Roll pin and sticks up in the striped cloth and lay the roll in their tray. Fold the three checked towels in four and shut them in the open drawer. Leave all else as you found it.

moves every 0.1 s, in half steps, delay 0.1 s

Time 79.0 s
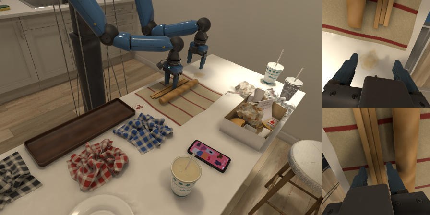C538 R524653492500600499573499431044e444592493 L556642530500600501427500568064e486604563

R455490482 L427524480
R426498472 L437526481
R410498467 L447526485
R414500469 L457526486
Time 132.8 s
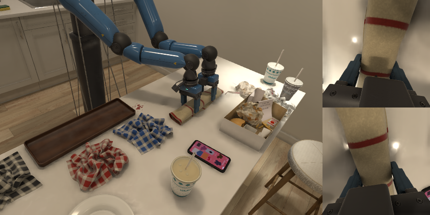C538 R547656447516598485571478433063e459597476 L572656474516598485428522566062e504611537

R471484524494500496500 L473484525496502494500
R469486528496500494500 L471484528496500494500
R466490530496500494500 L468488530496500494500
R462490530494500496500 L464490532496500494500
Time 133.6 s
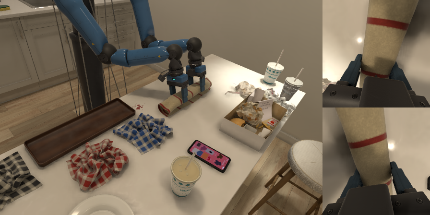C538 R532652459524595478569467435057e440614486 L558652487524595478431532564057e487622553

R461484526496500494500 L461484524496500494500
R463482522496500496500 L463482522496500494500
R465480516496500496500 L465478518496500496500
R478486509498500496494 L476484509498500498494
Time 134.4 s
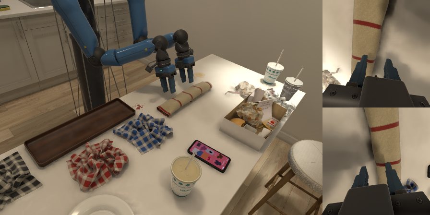C538 R522647465528592474567462437039e430619489 L547647493529592473433539563039e479625560

hold
R498498500500500500494 L498498500500500500494
hold
R500500500500500500494 L500500500500500500494
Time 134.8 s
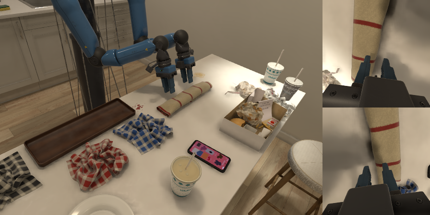C538 R522647465528592474567461437027e430619489 L547647493529592473432539563027e479625560

R500500500 L500500500
R500500500500500500494 L500500500500500500494
hold
R500498500500500500495 L500498500500500500495
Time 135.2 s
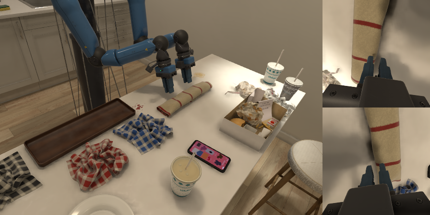C538 R522647465528592474567462437015e430619489 L547647492529592473432539563015e479625560

hold
R500500500500500500497 L500500500500500500497
hold
R500500500500500500497 L498500500500500500497
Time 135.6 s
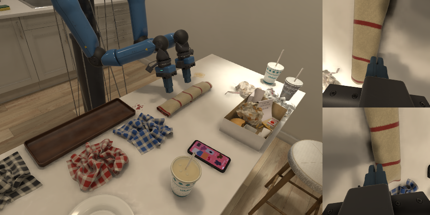C538 R522647465528592474567462437005e430619489 L547647492529592473432539563003e479625560

R500494500502500502540 L504494504498502502540
R502484498506500506540 L517482511494504504540
R508474496509500510540 L533472518488506509540
R512472495513500513540 L547472523485508515540
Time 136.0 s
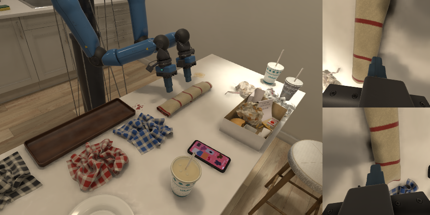C538 R522644465525594476568465436000e434617488 L550644494526592470433539563000e482625559

R514478493513500513540 L558478529481512517540
R514486491509500510540 L560490531479514519540
R512492491506500506540 L558500531479512519540
R510496491504500504540 L556502531477512517540
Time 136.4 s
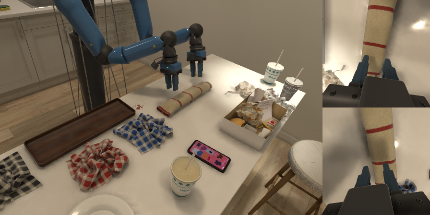C538 R525640463517597484571476434040e442612485 L562641500510589455433539563040e493622560

R510496493504500504540 L556500531477512517540
R510498493504500504540 L554502531477512517540
R510498493504500504534 L549504525477512517527
R510500493504500504500 L543506520479512517500
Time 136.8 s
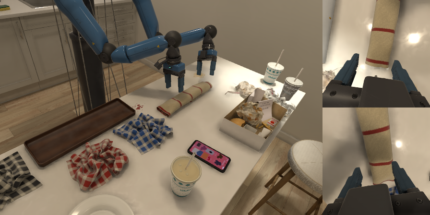C538 R527640461514598487572481433082e446610483 L574641507493579439434542562089e506617562

R510500491502500504500 L537506518479514519500
R508502492502500504500 L533508516479514519500
R508502492 L531508512479512519500
R506502494502500502500 L527512511481512519500
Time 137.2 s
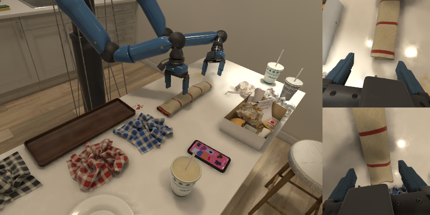C538 R529640460511599489572484432094e449607481 L582643511475566429434542562094e520609565

R506504494502500502500 L523514509483512517500
R506504494 L514512505487508513500
L508506502490504509500
R500500500
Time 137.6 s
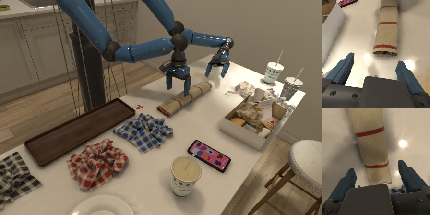C538 R531641458510599490572486432094e450606481 L587646512463553424434542562094e531599565

R498498500500500500500
hold
R500500500 L498500500
R502498500498500498500
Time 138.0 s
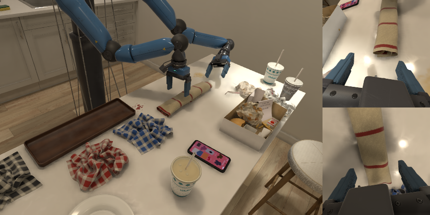C538 R530641458510599490572486432094e450606481 L587646512462552423434542562094e531599565

R504494500494500494500
R506488502487500487500
R508482502483500481500
R510480501479500477500
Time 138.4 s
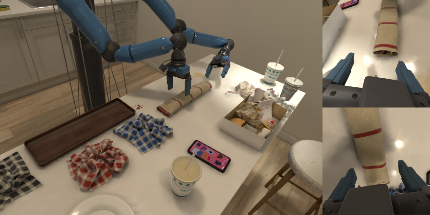C538 R532639458517597484571476434094e447609483 L587646512462552423434542562094e531599565

R512480503477500475500
R512482503477500475500
R512484501477500475500
R512486501477500475500
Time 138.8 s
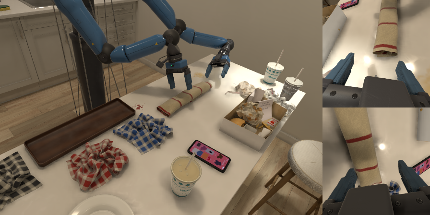C538 R535635459535588468564453440094e440614488 L587646512462552423434542562094e531599565

R514490505477500475500
R514492505477500475500
R514492505477500475500
R518492507477500475500
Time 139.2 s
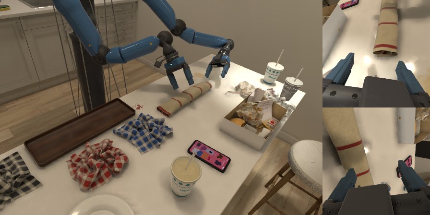C538 R538633460550573453553432450094e433618491 L587646512462552423434542562094e531599565

R520494507477500475500
R523494509479500475500
R523492509479500475500
R523494509477500477500
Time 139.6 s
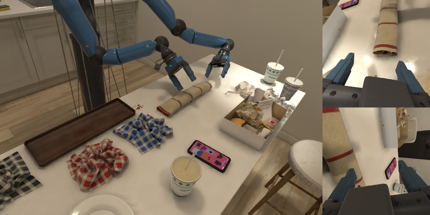C538 R543631461562553442539415463094e428620494 L587646512462552423434542562094e531599565

R522492507477500475500
R520492507477500475500
R514494507477500475500
R512494505477500477500
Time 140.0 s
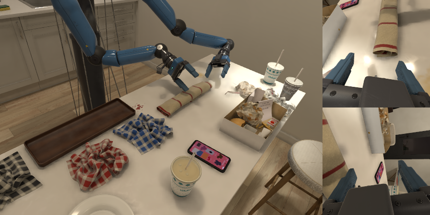C538 R547630463569530434522405479094e427620496 L587646512462552423434542562094e531599565

R508496502479500479500
R504502502485498483500
R500516502
R498518500498500498500
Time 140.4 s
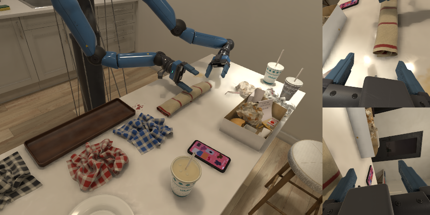C538 R549630464573511432508401492094e427620496 L587646512462552423434542562094e531599565

hold
hold
R500500500
hold
R500502500
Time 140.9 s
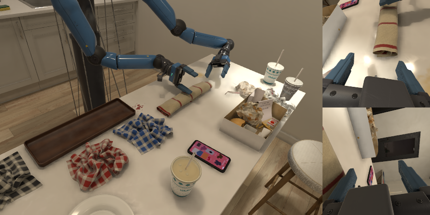C538 R549632464573511432508401493094e427620496 L587646512462552423434542562094e531599565

R500504500
R500506500
R500508500
R500508500
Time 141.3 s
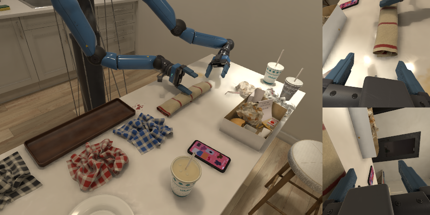C538 R549634464573511432508401493094e427620496 L587646512462552423434542562094e531599565

R498506500
R498506500
R500506500
R500506500
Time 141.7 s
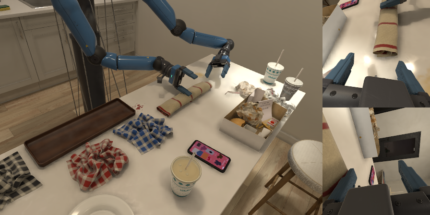C538 R549635464573511432508401493094e427620496 L587646512462552423434542562094e531599565

R500508500
R500510500
R500500500
hold
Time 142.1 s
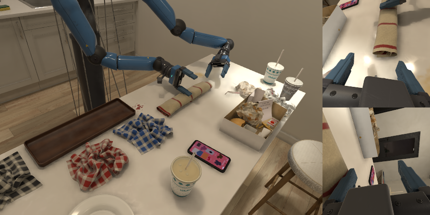C538 R549635464573510432508401493094e427620496 L587646512462552423434542562094e531599565

hold
hold
hold
hold
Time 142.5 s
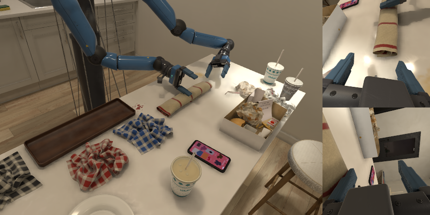C538 R549635464573511432508401493094e427620496 L587646512462552423434542562094e531599565

hold
R500502500
R500504500
R502506498
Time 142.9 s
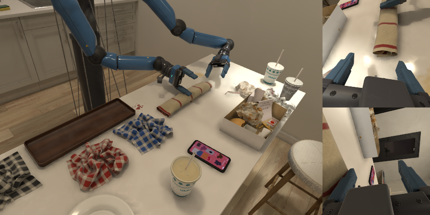C538 R549635464573511432508401493093e427620496 L587646512462552423434542562094e531599565

R506506496
R508506494
R508506494
R508504494
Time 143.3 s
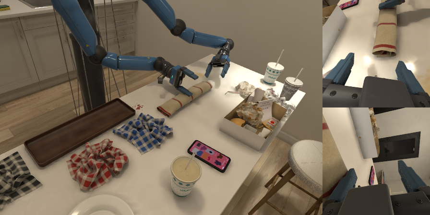C538 R550635463573510432508401493093e428620496 L587646512462552423434542562094e531599565

R508504492
R508504492
R508504494
R506504494
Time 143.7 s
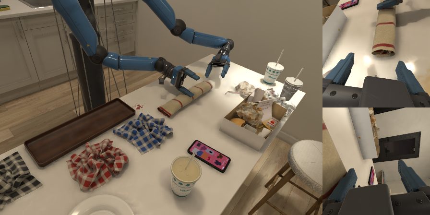C538 R551635461573511432508401493093e430619496 L587646512462552423434542562094e531599565

R506504494
R508504494
R508504494
R508504494
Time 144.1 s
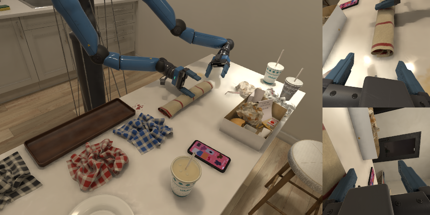C538 R553635460573511432508401493093e431619495 L587646512462552423434542562094e531599565

R508504494
R508502492
R506502492
R506504494
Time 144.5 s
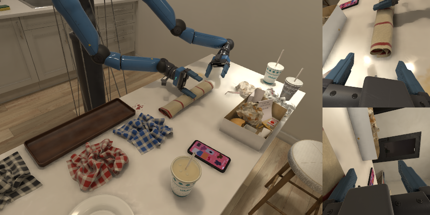C538 R554635459573511432508401493093e432618495 L587646512462552423434542562094e531599565

R506504494
R506504494
R508504494
R508504492
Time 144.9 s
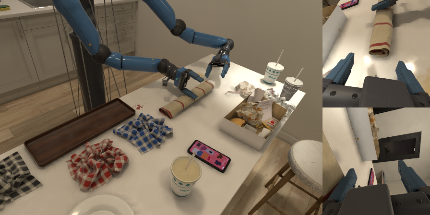C538 R555635458573511432508401493093e434617495 L587646512462552423434542562094e531599565

R508504492
R506504494
R506504494
R506502494
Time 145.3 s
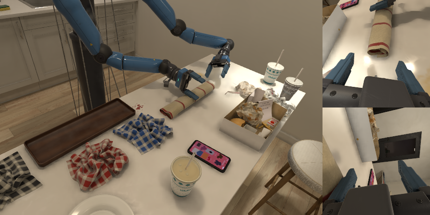C538 R557635456573511432508401493093e436616494 L587646512462552423434542562094e531599565

R506502494
R506504494
R506502494
R506502494
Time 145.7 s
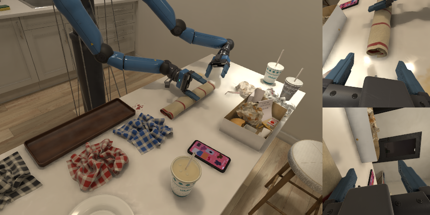C538 R558635455573511432508401493093e437616494 L587646512462552423434542562094e531599565

R508502492
R508502492
R506502494
R506502494
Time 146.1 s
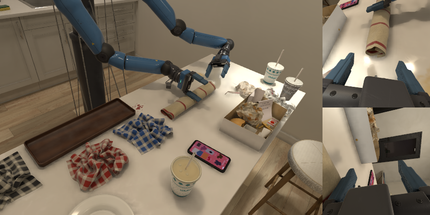C538 R560635453573511432508401493093e439615493 L587646512462552423434542562094e531599565

R506502494
R506502494
R506502494
R508502492
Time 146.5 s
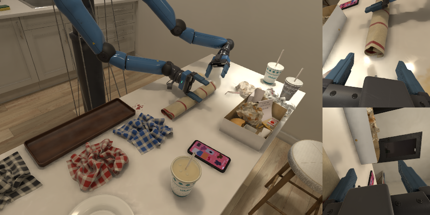C538 R561635452573511432508401493093e440614493 L587646512462552423434542562094e531599565

R508502492
R506502492
R506502494
R506502494
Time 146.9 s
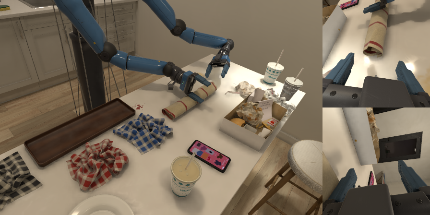C538 R563636451573511432508401493093e442613492 L587646512462552423434542562094e531599565

R508502492
R508502492
R506502494
hold
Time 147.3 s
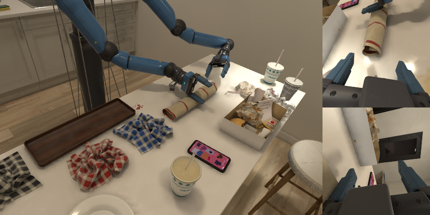C538 R564636450573511432508401493093e443612492 L587646512462552423434542562094e531599565

hold
hold
hold
hold
R500502498
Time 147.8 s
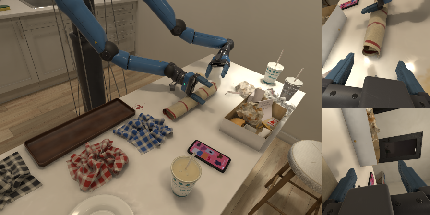C538 R564636450573511432508401492093e444612492 L587646512462552423434542562094e531599565

hold
R502502498
R504502496
R504502494
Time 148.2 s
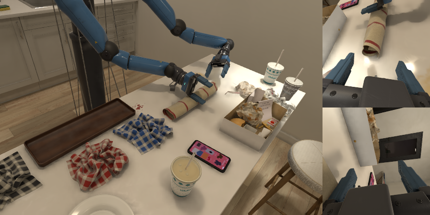C538 R564636449573511432508401492093e444611491 L587646512462552423434542562094e531599565

R504502494
R504502494
R504502494
R504502494
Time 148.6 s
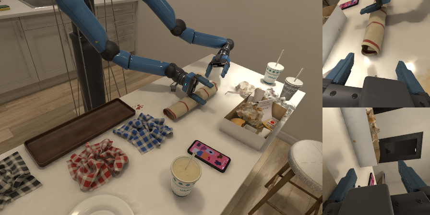C538 R565636448573511432508401492093e445611491 L587646512462552423434542562094e531599565

R504502494
R506502494
R506502494
R504502494
